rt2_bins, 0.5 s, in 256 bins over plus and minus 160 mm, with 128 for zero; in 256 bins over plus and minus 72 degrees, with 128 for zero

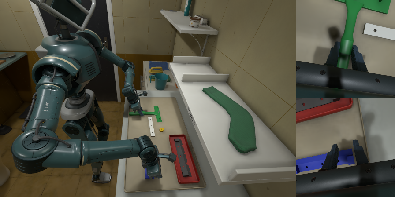R 468 -469 75, 34 0 -94, -1 -100 0, 34. L 404 -54 23, 41 2 -91, 3 -100 -1, 26. Base. Camera 368 -728 704, 9 77 -63, 100 -7 5

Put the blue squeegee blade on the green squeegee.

0 80 127 122 128 128 128 177 128 128 128 128 128 128 255 128 128 128
